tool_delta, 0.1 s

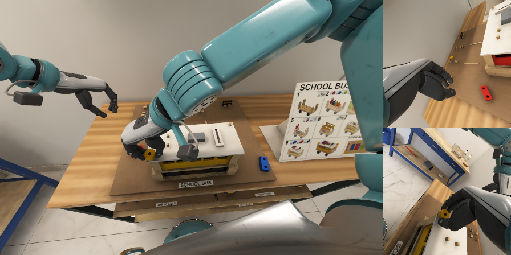R -109 296 160, -2 100 0, -100 -2 6, 20, tips 14 28 124, 24 62 125, 6 63 125. L -261 271 294, 0 100 1, -55 1 -83, 14, tips 15 -32 125, 24 -62 126, 6 -61 125. Base. Head -16 50. Camera 485, 0 77 64, 100 0 0

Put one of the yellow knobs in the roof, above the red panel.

R500500500499499537485t502516496i498491497m500492497 L500500500500500500501t500500500i500500500m500500500 B500500500 E501500
